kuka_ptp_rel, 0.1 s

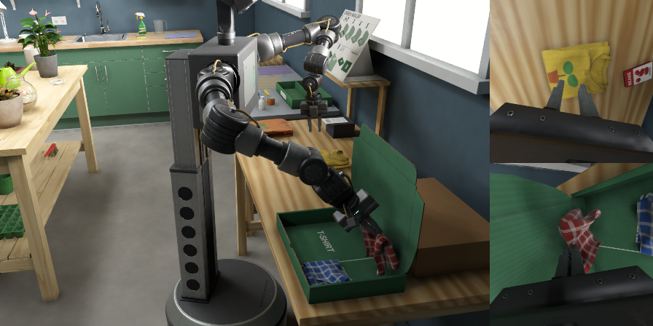R joints 91 76 -115 92 -23 3 -4, 582 -531 963, 63 23 -74, -69 -26 -67, 3. L joints 106 32 -122 141 -67 -14 104, 369 243 971, 8 3 -100, 100 0 8, 28. Torso joints 799. Base. Camera 459 -1657 1658, -19 89 -41, 98 20 -2

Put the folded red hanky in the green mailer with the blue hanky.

R: PTP_REL {A1 -0.57, A2 -0.16, A3 0.07, A4 0.02, A5 1.21, A6 -0.38, A7 -0.17}
R: GRIP(0.0)
